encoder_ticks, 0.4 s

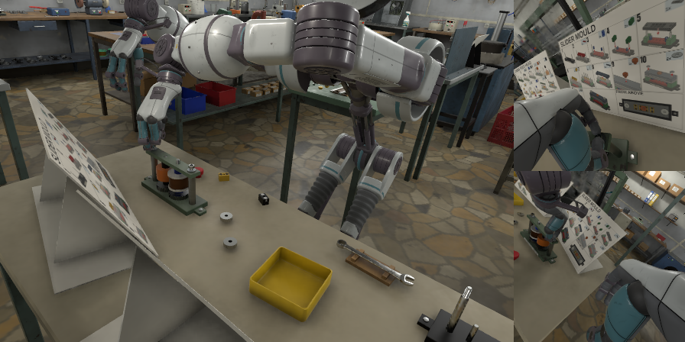R joints 17 78 42 115 90 -81 -1, 573 -532 204, 0 0 -100, 94 35 0, 51, tips 21 22 153, 30 93 155, 6 94 154. L joints 139 -2 -103 92 77 -98 127, 687 -226 116, 0 -2 -100, -82 -58 1, 0, tips 25 -45 132, 27 -72 135, 9 -56 78. Torso joints 348. Base. Camera 1152 532 514, -67 -57 -47, -67 74 7
2236,2934,2527,3359,3077,1131,2034,51,21,22,153,30,93,155,6,94,154,3635,2029,879,3096,2924,937,3493,0,25,-45,132,27,-72,135,9,-56,78,348,0,0,2048

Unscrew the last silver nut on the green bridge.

2235,2934,2526,3359,3077,1133,2034,51,21,22,153,30,93,155,6,94,154,3599,1916,875,2851,3158,735,3903,0,25,-46,132,27,-68,134,9,-55,82,349,0,0,2048
